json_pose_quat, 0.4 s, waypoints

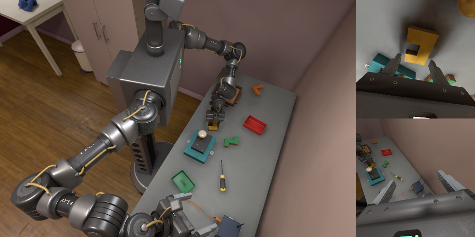R 325 -519 508, 71 48 -52, 68 -65 33, 110. L 363 98 33, 5 -26 -96, 98 18 0, 72. Base. Camera 277 -649 1173, -11 55 -83, 98 22 2
{"right": {"position": [0.325, -0.519, 0.508], "rotation": [0.048, -0.767, -0.416, -0.486], "gripper": 0.110}, "left": {"position": [0.363, 0.098, 0.033], "rotation": [0.103, 0.633, 0.762, -0.086], "gripper": 0.072}, "base": [0.000, 0.000, 0.000]}

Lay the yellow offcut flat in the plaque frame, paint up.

{"right": {"position": [0.325, -0.520, 0.507]}, "left": {"position": [0.362, 0.098, 0.027], "gripper": 0.043}}
